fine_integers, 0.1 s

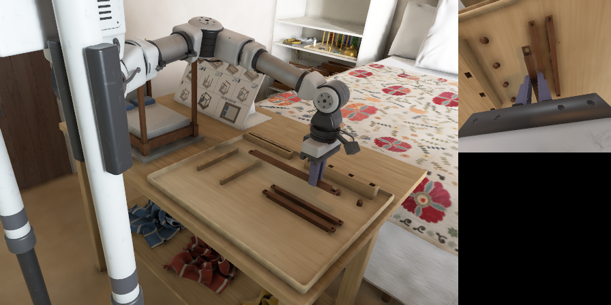R 583 -366 91, 1 -1 -100, -97 26 -1, 13. Base. Camera -175 -510 571, 77 40 -49, 49 -87 5
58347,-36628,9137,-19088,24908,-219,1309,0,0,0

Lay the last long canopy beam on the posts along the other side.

58038,-30637,12268,-19099,24899,-95,608,2,-4,-1
